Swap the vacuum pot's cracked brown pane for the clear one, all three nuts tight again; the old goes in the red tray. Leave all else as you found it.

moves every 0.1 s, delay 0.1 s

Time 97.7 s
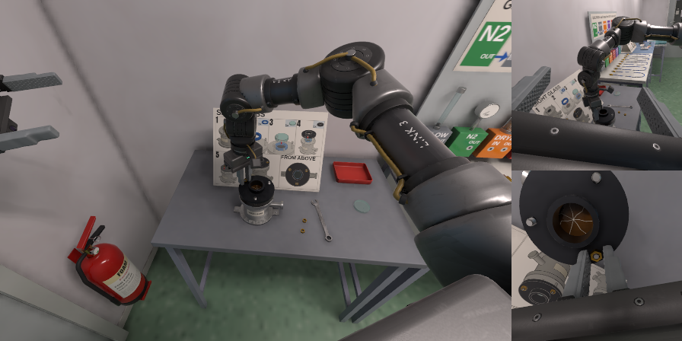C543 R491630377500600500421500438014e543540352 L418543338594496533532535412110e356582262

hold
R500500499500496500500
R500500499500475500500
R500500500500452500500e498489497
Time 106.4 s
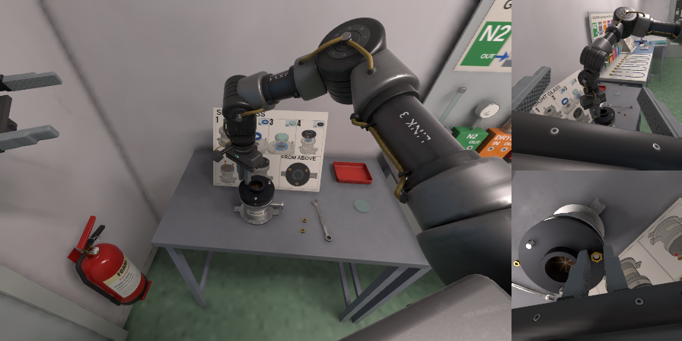C543 R491629377500600500431500572018e541532349 L418543338594496533532535412110e356582262

R499493500500556500500
R500499500500562500500
R500500500500566500500
R500500500500566500500e503510503
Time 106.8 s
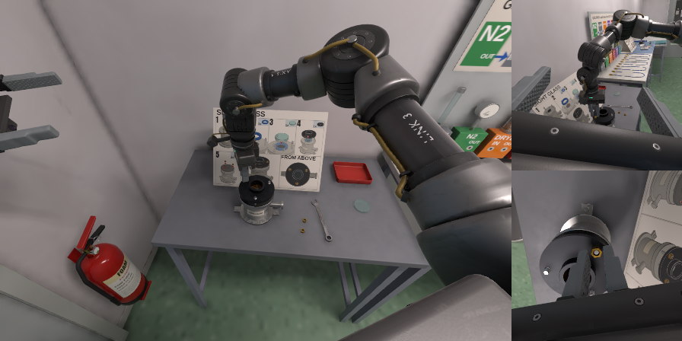C543 R491626377500600500511500599018e543536351 L418543338594496533532535412110e356582262

R500500500500565500500e502504501
R500500500500566500500e501500500
R501500499500566500500e502500500
R501500499500566500500e502502501
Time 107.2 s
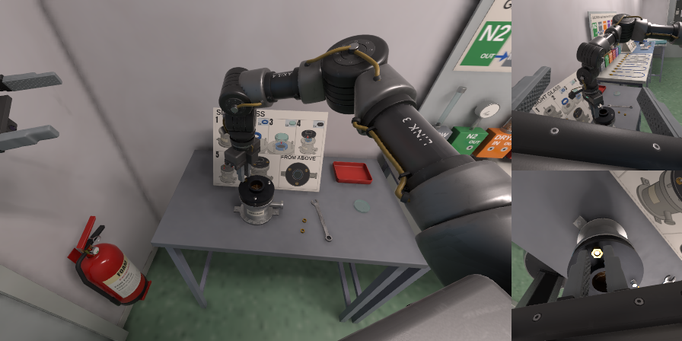C543 R491626377500600500578500563018e543537351 L418543338594496533532535412110e356582262

R501500499500566500500e501499500
R501500500500567500500
R500500500500565500500e499500500
R500500500500565500500e499497499
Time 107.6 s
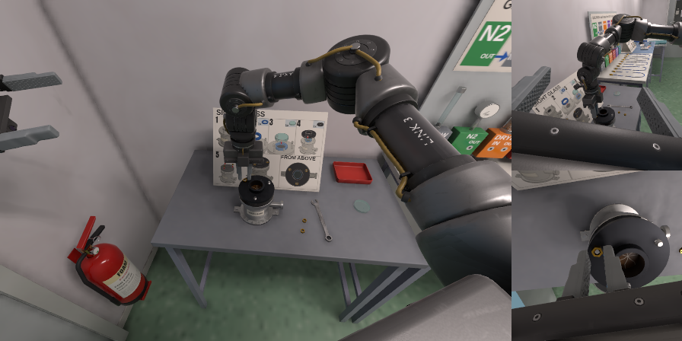C543 R491626377500600500598500479018e544538352 L418543338594496533532535412110e356582262

R499499500500566500500e498497499
R500500499500566500500e500500500
R500500500500566500500e500501500
R501500500499562500500e500500500
